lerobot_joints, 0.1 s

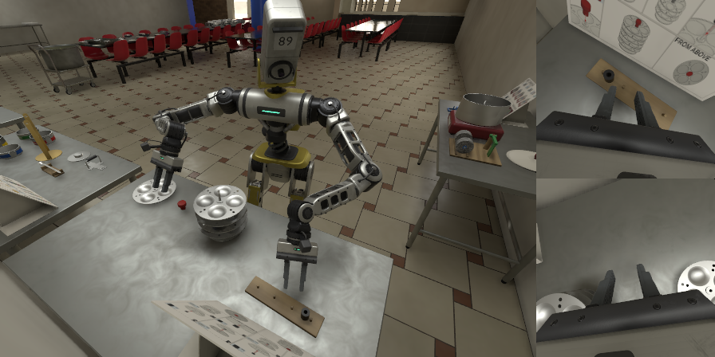R joints 56 61 -50 121 -130 90 62, 484 -292 193, 54 -13 -83, -24 -97 0, 39. L joints 58 38 -63 83 -145 68 54, 625 245 84, 60 11 -79, 18 -98 0, 33. Torso joints 417. Base. Camera 1003 310 740, -75 -28 -60, -34 94 -1
{"right_j1.pos": 55.7, "right_j2.pos": 61.1, "right_j3.pos": -50.4, "right_j4.pos": 120.8, "right_j5.pos": -130.1, "right_j6.pos": 90.1, "right_j7.pos": 62.2, "right_grip.pos": 36, "left_j1.pos": 58.1, "left_j2.pos": 37.5, "left_j3.pos": -63.3, "left_j4.pos": 82.5, "left_j5.pos": -144.8, "left_j6.pos": 68.1, "left_j7.pos": 54.1, "left_grip.pos": 30, "t1.pos": 417.1, "forward.pos": 0.0, "left.pos": 0.0, "turn_left.pos": 0.0}

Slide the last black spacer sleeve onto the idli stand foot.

{"right_j1.pos": 55.7, "right_j2.pos": 61.1, "right_j3.pos": -50.4, "right_j4.pos": 120.8, "right_j5.pos": -130.1, "right_j6.pos": 90.1, "right_j7.pos": 62.2, "right_grip.pos": 36, "left_j1.pos": 58.4, "left_j2.pos": 35.4, "left_j3.pos": -62.9, "left_j4.pos": 73.0, "left_j5.pos": -145.3, "left_j6.pos": 63.5, "left_j7.pos": 52.3, "left_grip.pos": 30, "t1.pos": 417.1, "forward.pos": -0.3, "left.pos": 0.0, "turn_left.pos": 0.0}
